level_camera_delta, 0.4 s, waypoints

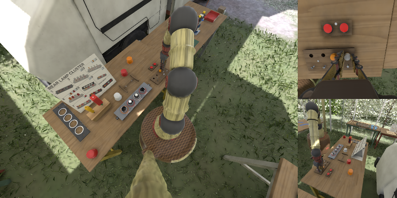R 144 843 708, 0 100 -1, 64 1 77, 23. Base. Camera 895, 0 92 39, 100 0 0

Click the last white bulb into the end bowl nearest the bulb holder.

R480450474500500500477 B500500500
